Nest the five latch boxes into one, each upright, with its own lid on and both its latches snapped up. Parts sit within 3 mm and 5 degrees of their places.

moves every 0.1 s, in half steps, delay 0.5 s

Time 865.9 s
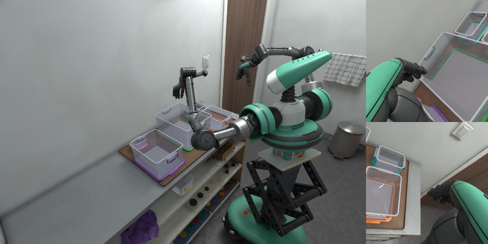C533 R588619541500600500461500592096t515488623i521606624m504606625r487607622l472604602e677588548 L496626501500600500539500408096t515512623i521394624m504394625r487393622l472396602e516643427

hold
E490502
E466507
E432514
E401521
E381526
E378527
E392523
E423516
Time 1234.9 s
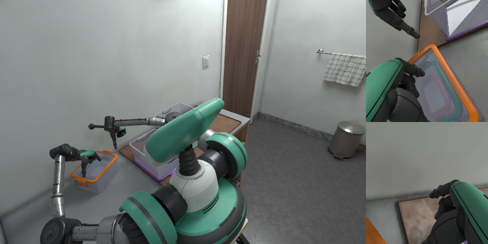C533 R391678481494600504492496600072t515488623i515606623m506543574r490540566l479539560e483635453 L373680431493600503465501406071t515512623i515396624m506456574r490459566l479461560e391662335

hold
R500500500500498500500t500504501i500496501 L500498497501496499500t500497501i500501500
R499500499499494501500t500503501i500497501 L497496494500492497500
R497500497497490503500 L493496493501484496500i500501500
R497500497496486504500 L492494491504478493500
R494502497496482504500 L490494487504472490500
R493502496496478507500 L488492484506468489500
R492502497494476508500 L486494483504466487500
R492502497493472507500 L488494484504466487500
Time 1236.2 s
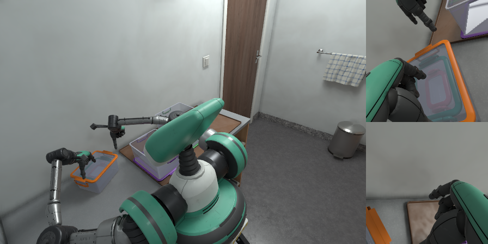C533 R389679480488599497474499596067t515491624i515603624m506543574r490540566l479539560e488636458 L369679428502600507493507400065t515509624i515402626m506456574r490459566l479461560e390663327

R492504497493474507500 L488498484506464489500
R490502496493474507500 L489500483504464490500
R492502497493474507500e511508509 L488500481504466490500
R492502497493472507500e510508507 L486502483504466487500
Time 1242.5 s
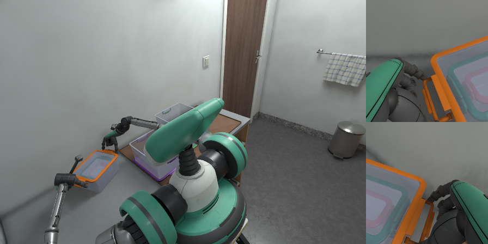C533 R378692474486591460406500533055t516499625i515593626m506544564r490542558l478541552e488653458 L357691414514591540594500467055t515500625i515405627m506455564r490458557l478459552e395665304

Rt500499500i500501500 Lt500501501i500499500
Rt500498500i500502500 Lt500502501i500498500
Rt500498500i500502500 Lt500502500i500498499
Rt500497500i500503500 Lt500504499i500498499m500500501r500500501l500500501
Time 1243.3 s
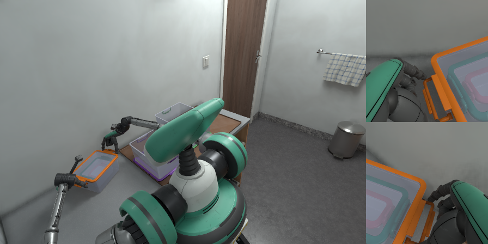C533 R378691474486591460406500533058t516496625i515595625m506544564r490542558l478541552e488653458 L357691413514591540594500467058t515503626i515403626m506455564r490458557l478459552e395665304

Rt500499500l500500502 Lt500501500m500500503r500500502l500500502
Rr500500502l500500502 Lt500501500i500498500m500500504r500501503
Lt500501500r500501503
Rm500500501r500501501l500500502 Lm500500502r500500502l501500501
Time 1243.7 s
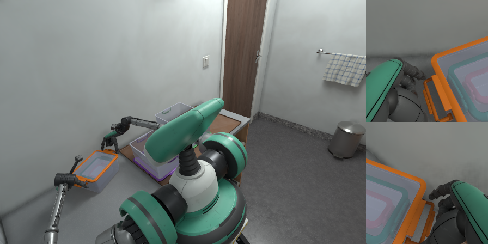C533 R378692474486591460406500533067t515491624i515602624m506544570r490541560l478540554e488653458 L357691413514591540594500467064t515507624i515401626m506456569r490459561l478460556e395665304

Rr500501501l500500502 Lt500501500r500500502l501500501
Rr500501501 Lm500500501
Rr499501502 Ll500501501
hold
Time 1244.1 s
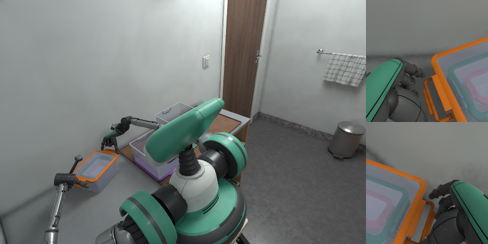C533 R378692474486591460406500533068t515490624i515603624m506544574r491539564l479539557e488653458 L357691413514591540594500467066t515509624i515398625m506456573r490460564l478460557e395665304

hold
Ll500500501
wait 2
R501502504 L497502494
R505504514 L495504486
R508508520 L493508479
R510510521 L495510477
R507510516 L497510483
L497504491
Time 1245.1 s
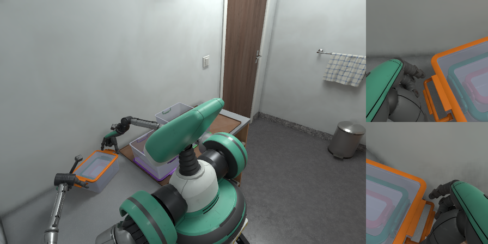C533 R378692474486591460406500533068t515490624i516603624m506544574r490540566l478540559e488653458 L357691413514591540594500467067t515509624i515399625m506456574r490460566l478461560e395665304

hold
hold
hold
Rt500507500i500490501 Lt500493501i500504500
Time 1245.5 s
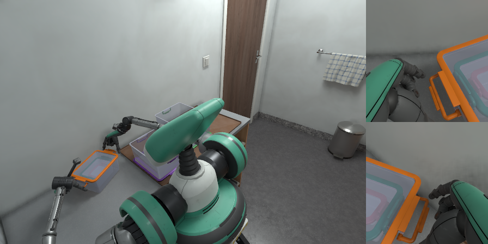C533 R380693478486591460406500533068t515490624i516603624m506544574r490540566l478540559e487653458 L356693409514591540594500467067t515509624i515399625m506456574r490460566l478461560e396663300

Rt500512500i500485501 Lt500487500i500510500
Rt500513500i500485501 Lt500487500
Rt500512500i500487500 Lt500490500
Rt500512500i500495500 Lt500490500i500506499
Rt500506500i500495500 Lt500494500i500510500
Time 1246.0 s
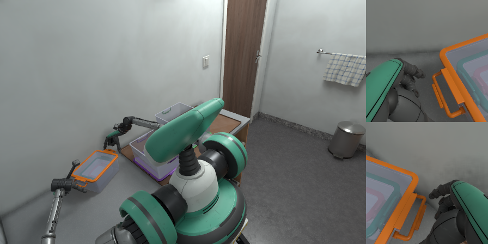C533 R380694479486591460406500533066t515492624i516601625m506544574r490540566l478540559e487653457 L356693409514591540594500467065t515508624i515401626m506456574r490460566l478461560e396663300

Rt500505500 Li500505500
Ri500496500 Lt500497500i500505500
Rt500511499i500488499m500500498r500500498l501500499 Lt500497500i500503500
Rt499500500i500499500m499500500r501500500l501499500 Lt501488499i501512499m500500498r500500498l501500498
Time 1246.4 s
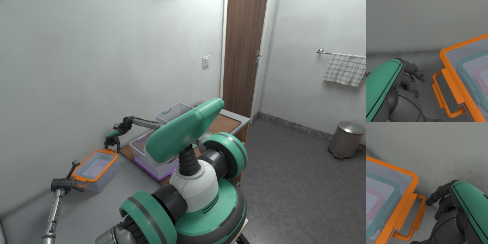C533 R380694479486591460406500533041t515508624i516583625m506544574r490540566l478540559e487653457 L355693409514591540594500467045t515493625i515411625m506456574r490460566l478461560e396663300

Rt500499500 Lt500501500i500501500m500501500r499500500l501500500
Rt500496500m500500501r500500501 Lt500501500m500500501r500500501
Rt500499500 Lm500500501r500500501l500500501
hold
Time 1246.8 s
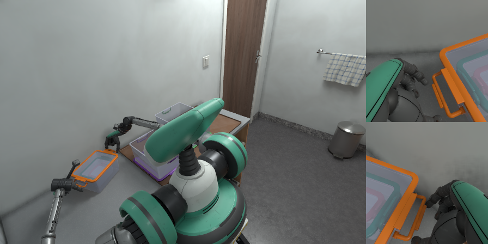C533 R380694479486591460406500533032t515514624i516578625m506544574r490540566l478540559e487653457 L356693409514591540594500467036t515488624i515419626m506456574r490460566l478461560e396663300

R500500497501502501500 L501504504
R499502493 L503514511500502500500
R500500492500502500500e511498511 L503516517
R499492493500502500500e508492509 L503510517
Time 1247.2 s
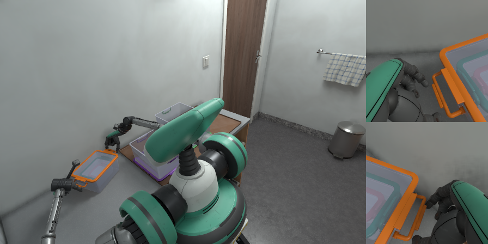C533 R380694479486591460406500533033t515513624i516580625m506544574r490540566l479539559e487653457 L356693409514591540594500467033t515487624i515420626m506457574r490460566l479461560e396663300

R500484494i499501500 L503496511
R500480494 L503484503500502500500
R500480494 L503476500
R499480496 L500474500500500500500
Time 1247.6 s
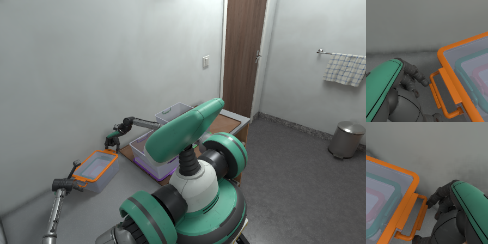C533 R380694477485591461406499534033t515513624i516580625m506544574r490540566l479539559e489654459 L356696411514591540594500466034t515487624i515420626m506456574r490460566l479461560e396665301

R497482494 L501476504
R496484493 L503476506
R497486491 L503478506
R497486491 L503480509
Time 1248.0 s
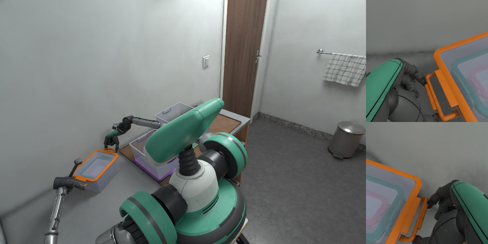C533 R380691476485591461406499535034t515513624i515581625m506544574r490540566l479539559e490652460 L356693412515591540594500465034t515487624i515420626m506456574r490460566l479461560e395665303

R499490493 L504484510
R497494491 L505484511
R497496489 L503488511
R496496487 L503494511
